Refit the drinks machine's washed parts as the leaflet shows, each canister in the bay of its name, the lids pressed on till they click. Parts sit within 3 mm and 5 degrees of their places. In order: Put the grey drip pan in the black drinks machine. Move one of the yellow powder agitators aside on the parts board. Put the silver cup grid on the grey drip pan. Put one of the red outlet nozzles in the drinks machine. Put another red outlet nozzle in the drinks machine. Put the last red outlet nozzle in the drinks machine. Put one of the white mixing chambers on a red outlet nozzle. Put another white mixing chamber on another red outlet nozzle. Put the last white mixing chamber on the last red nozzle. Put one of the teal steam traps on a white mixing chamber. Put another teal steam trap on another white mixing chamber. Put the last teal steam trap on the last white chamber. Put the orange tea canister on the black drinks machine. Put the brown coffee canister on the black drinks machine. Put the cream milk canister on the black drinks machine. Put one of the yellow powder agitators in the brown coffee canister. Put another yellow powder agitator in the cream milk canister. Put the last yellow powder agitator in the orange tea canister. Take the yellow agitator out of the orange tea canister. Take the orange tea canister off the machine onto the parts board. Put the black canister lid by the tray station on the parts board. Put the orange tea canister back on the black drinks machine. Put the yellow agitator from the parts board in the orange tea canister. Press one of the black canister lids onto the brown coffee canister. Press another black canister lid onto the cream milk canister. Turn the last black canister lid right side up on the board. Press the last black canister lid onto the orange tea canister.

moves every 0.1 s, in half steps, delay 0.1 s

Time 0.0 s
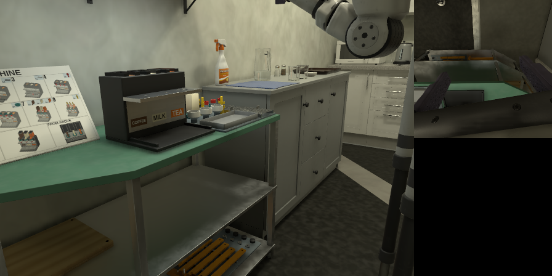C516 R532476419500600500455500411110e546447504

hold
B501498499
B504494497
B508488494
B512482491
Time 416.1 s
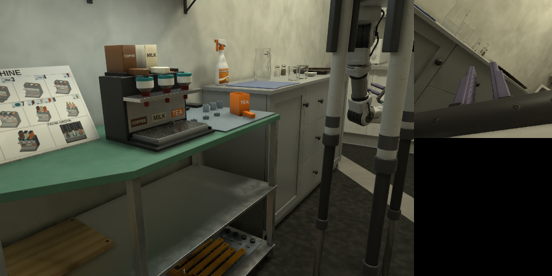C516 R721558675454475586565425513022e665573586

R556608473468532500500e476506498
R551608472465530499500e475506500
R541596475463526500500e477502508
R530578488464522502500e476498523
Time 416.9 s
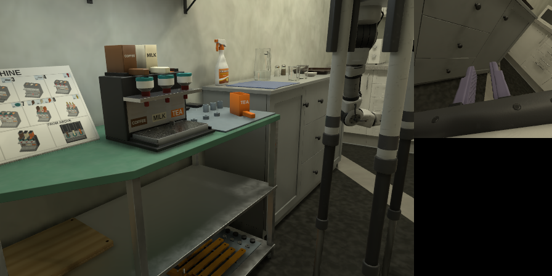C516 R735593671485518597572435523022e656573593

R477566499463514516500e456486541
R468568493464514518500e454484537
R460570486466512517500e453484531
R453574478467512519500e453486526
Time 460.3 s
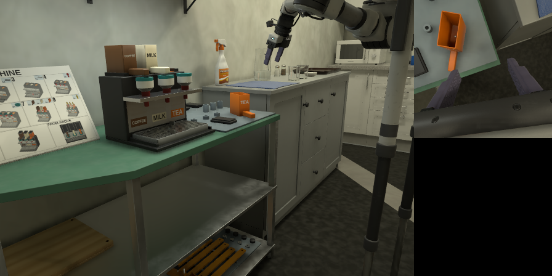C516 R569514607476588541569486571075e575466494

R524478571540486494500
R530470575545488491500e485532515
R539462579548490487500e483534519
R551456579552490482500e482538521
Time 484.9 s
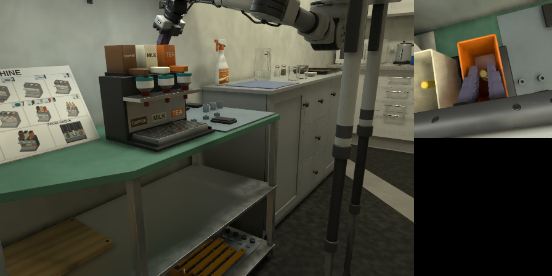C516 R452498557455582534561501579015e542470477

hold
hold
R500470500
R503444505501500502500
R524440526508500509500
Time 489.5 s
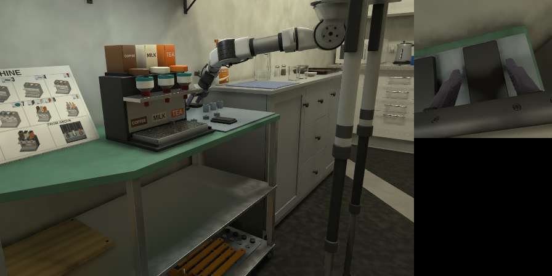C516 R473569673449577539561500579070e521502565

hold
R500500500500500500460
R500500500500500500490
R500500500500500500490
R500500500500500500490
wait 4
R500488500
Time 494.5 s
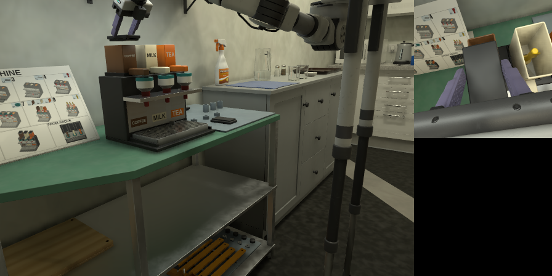C516 R429485515449577539561500580057e541474476

R460506539498502501500
R466510533
R486514512
R499516498
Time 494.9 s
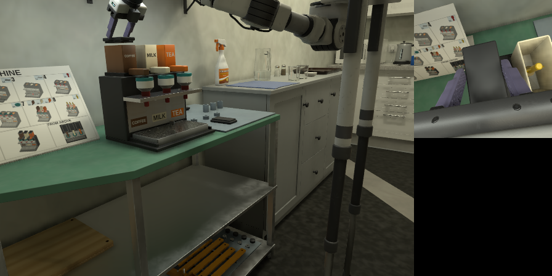C516 R423487520449577539561501579057e536474482

R502518499
R501514502
hold
R500502500
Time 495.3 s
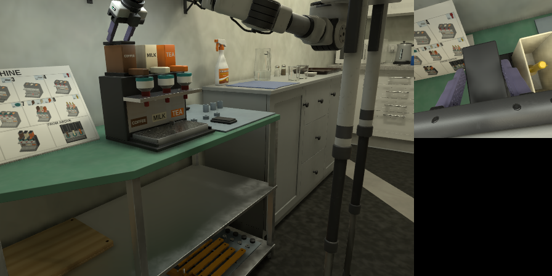C516 R423489520449577539561501579057e536476481

hold
R500504500
R500518500
R500530500
R500532500
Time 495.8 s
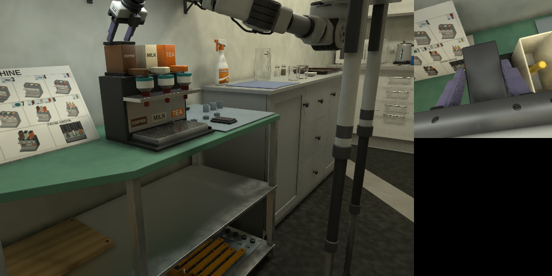C516 R424490520448576539561501579057e537476481

R497528499
R498510501
R498492501
R498488501498500497500
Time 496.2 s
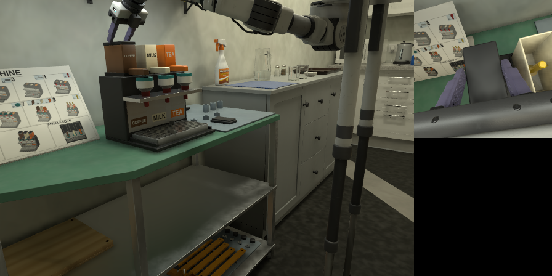C516 R423490520449576539561501579057e537476481

hold
hold
R502496499
hold
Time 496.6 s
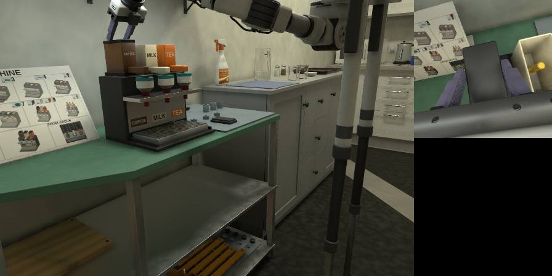C516 R423488520449577539561501579057e536475482

R500502500
R500510500500500500511
R500512500
hold
hold
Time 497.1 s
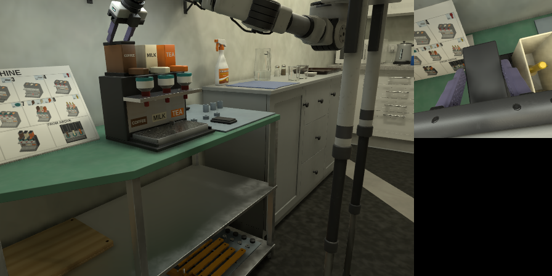C516 R423490520449576539561501579057e536476481

hold
hold
hold
hold
R500488500
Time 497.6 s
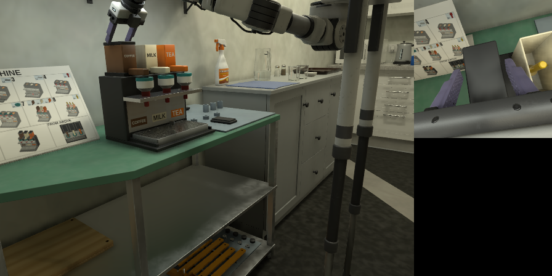C516 R423490520449577539561501579068e536476481

R503476505501500502500
R514462529506502506500
R526458559508502509503
R535470583509502511500
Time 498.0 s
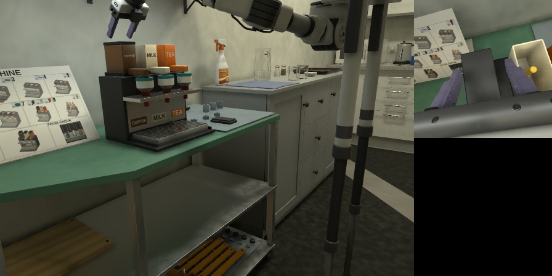C516 R426483526446573542562500579068e538474480

R539486598509502511500
R537500603507502508500
R536504606505502504500
R535508607
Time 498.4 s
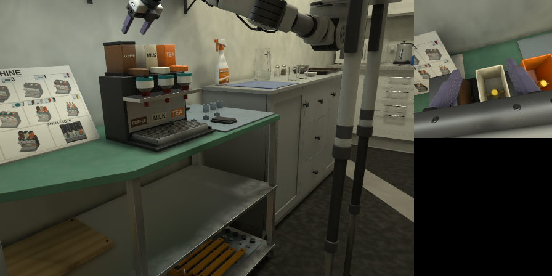C516 R433482547443568545562501578071e540475478

R534510605
R534512605
R533514603
R531520604
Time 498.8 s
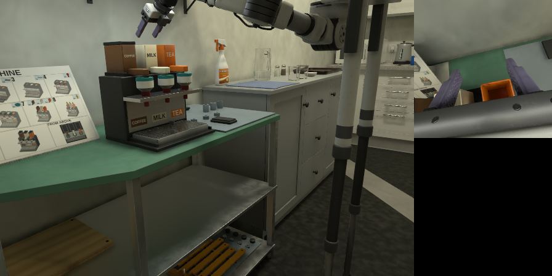C516 R440485569442568546563501578071e536472483

R530524602499500498500
R529536601498500497500
R527542597498500497500
R527554593498502497500
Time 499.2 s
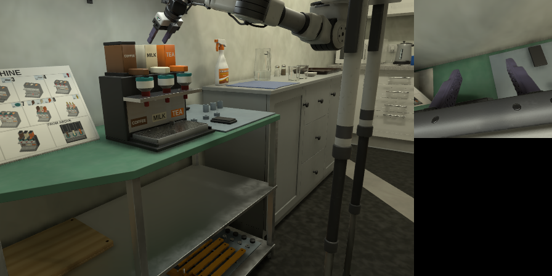C516 R446491590444569545562500578071e530470493

R524562588498502497500
R520572581497502495500
R518576577497500495500
R516582574495500496500
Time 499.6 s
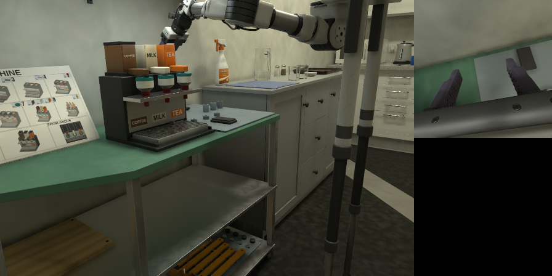C516 R450504606446572544563500577071e525472501

R515584572
R514584570498500497500
R513584568498500497500
R511584569498500497500
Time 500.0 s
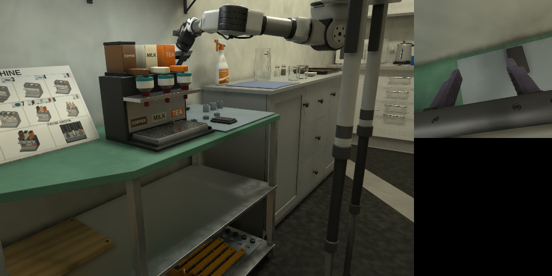C516 R453523623448574542563500578071e519480516

R511586569
R511586569499500498500
R510584568499498498500
R510584568499498498500
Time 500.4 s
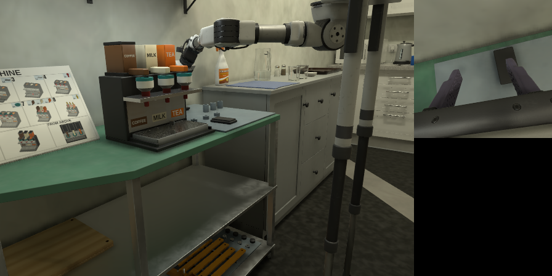C516 R454541637449576541563500578071e516489530

R509584566
R508570555497500499500
R507552542
R504526523
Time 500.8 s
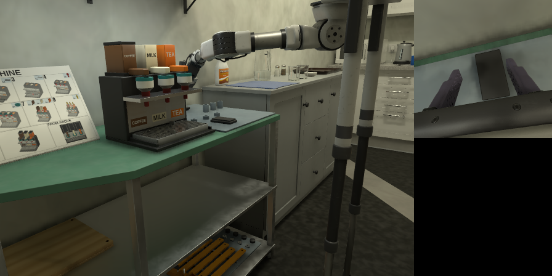C516 R456556649450577540562500578071e516497543

hold
hold
hold
R500500500
hold
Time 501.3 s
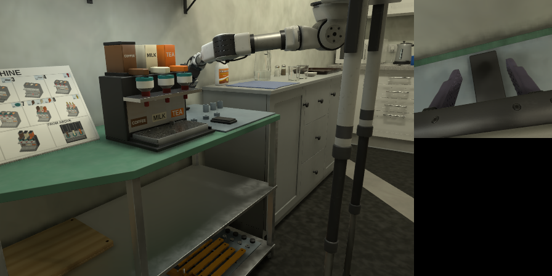C516 R456557650450577540562500578071e516498544

R500510500
R499526498
R498538497
R499540498
R500536500
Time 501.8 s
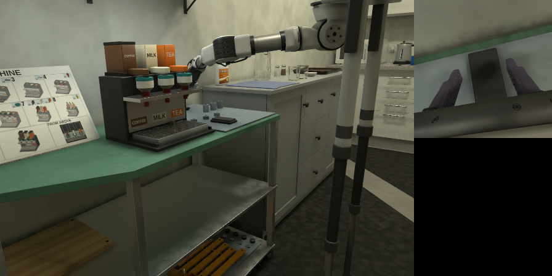C516 R456563650450577540562500578071e516501544

R500530500
R500522500
R502512499
hold
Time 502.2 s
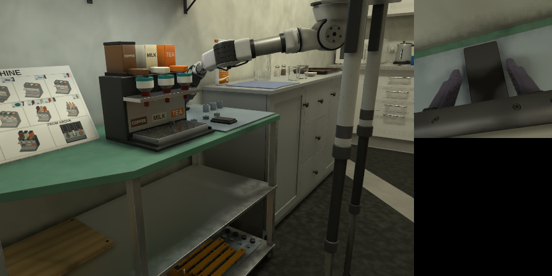C516 R456569650450577540562500578071e517504545

R500500500
R500500500500500500460
R500500500500500500460
R500500500500500500460
hold
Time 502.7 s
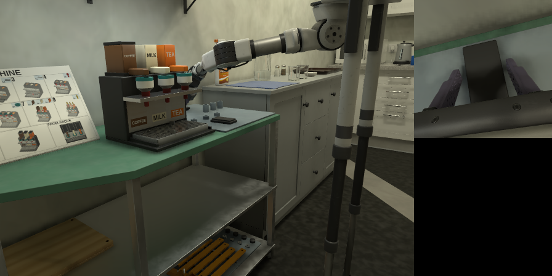C516 R456569650450577540562500578071e517504545

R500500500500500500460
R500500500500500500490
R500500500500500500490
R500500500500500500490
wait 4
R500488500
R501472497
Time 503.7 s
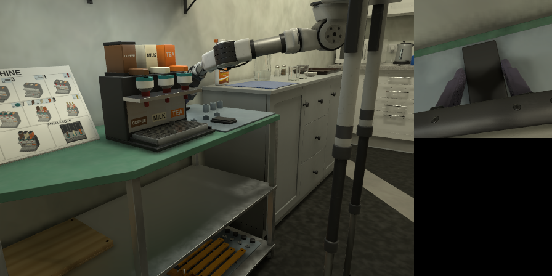C516 R456568650450577540562500578057e517504545

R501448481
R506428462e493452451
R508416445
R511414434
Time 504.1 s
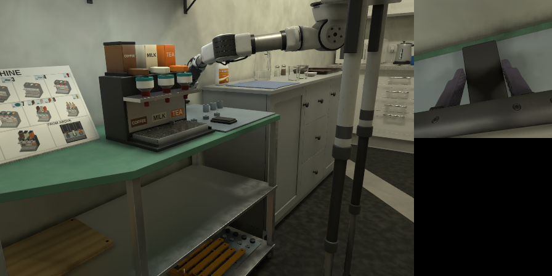C516 R457555643449576540562500578058e516495536

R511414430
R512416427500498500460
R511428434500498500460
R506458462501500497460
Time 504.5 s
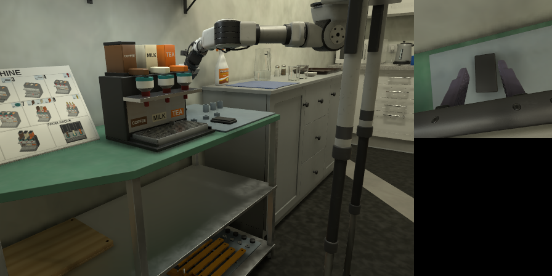C516 R460538628449576540562500579047e517486520

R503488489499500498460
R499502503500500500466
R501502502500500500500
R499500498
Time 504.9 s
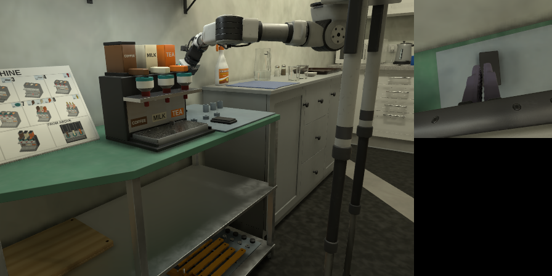C516 R460536627449576540562500579000e518485519

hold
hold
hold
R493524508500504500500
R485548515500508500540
